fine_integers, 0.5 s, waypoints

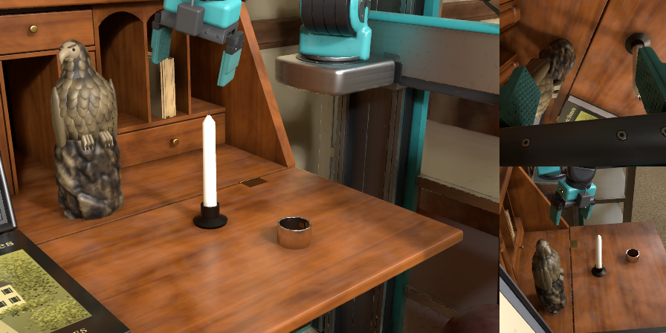R 588 -44 213, 2 -27 -96, -50 83 -24, 94. Camera 1093 670 375, -61 -71 -34, -76 65 1
58806,-4402,21327,7878,-29570,4122,9400

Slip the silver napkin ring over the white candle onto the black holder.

59119,2040,20581,14886,-25237,8316,9400
